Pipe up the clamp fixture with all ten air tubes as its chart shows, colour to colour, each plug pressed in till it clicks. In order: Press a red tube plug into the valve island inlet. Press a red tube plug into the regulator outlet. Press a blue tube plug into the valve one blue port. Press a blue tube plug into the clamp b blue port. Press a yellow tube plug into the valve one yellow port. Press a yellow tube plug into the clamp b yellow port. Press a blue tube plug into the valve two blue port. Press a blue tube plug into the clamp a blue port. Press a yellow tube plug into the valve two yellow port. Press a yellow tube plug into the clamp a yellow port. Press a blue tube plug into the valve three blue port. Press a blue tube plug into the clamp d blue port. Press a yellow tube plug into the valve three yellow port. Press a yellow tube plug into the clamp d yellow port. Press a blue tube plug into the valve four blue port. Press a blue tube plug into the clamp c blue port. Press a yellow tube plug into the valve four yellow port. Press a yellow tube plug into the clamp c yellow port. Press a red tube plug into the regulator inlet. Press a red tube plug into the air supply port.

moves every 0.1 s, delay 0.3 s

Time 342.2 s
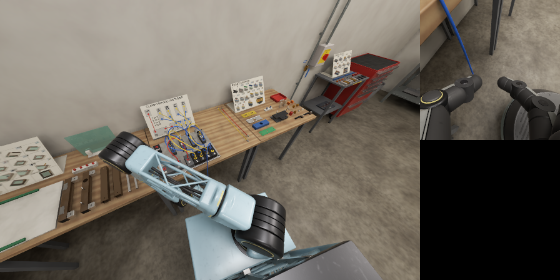C549 R490761363549567555575499434024t500475675i530625657m500522678r470624657e426600324 E483549

R504553523499491502500
R502543522499493501500
R502534520499494501500
R502523515500496501500
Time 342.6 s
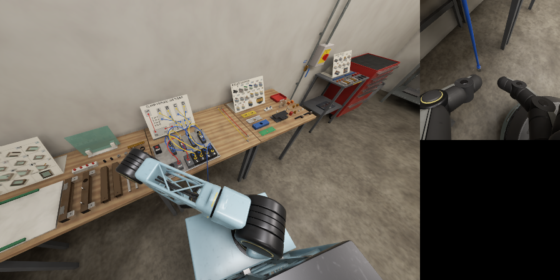C549 R491787371538570560585499447024t500475675i530625657m500522678r470624657e424627327 E483549

R501515509500498501500
R500507505
hold
R501500500
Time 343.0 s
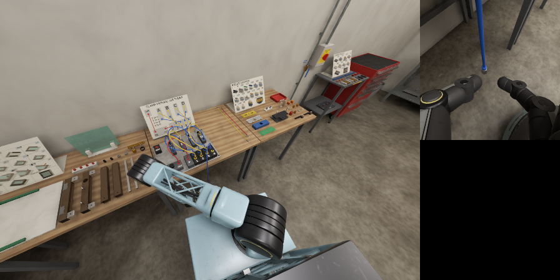C549 R491800378534570563588499453024t500475675i530625657m500522678r470624657e427642331 E483549

hold
R500500500
R500503503
R500506506
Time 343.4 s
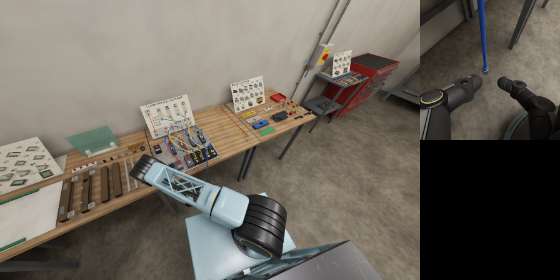C549 R491801379533571563588500453024t500475675i530625657m500522678r470624657e428644332 E483549

R501510511
R501513515
R503513515
R504512512499501500500
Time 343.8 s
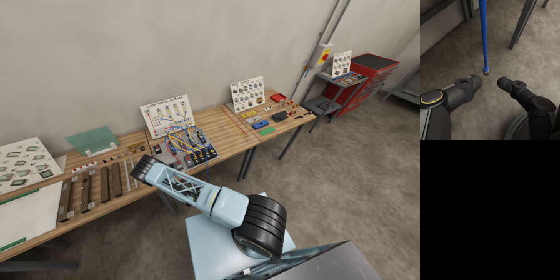C549 R491802381533571563588500453024t500475675i530625657m500522678r470624657e428645333 E483549

R505511510
R504510509500500500500
R504507506
R502504504
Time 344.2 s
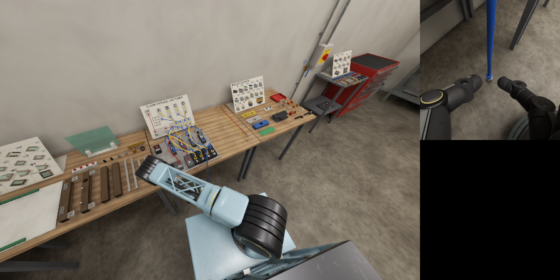C549 R493808387534571562588499452024t500475675i530625657m500522678r470624657e431650335 E483549

R501502502
R501501501
hold
hold
